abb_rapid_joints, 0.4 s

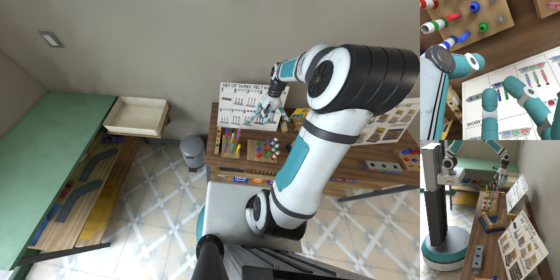R joints 5 22 104 -3 62 -15, 538 -53 236, -15 -3 -99, 97 19 -15, 30, tips 0 -23 147, 111 -36 131, 14 19 147, -14 19 147, -111 -36 131. Torso joints 693. Base. Camera 10 194 844, 51 5 -86, 10 -99 0
MoveAbsJ [5.1,21.9,104.5,-2.8,62.0,-14.5], vmax, fine, tool0;
g_MoveTo 30.1;
Set_thumb [0.0,-22.8,146.6];
Set_index [111.3,-35.8,130.7];
Set_middle [13.5,18.6,146.6];
Set_ring [-13.9,18.8,147.1];
Set_little [-110.8,-35.8,131.1];
Set_torso [693.2];
Set_base [0.0,0.0,0.0];

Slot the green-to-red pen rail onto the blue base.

MoveAbsJ [5.2,21.9,104.5,-2.8,62.0,-14.6], vmax, fine, tool0;
g_MoveTo 29.7;
Set_thumb [0.0,-22.2,146.6];
Set_index [113.9,-36.8,127.9];
Set_middle [13.6,19.0,147.1];
Set_ring [-13.9,18.9,147.0];
Set_little [-114.1,-36.8,127.8];
Set_base [0.0,101.8,0.0];
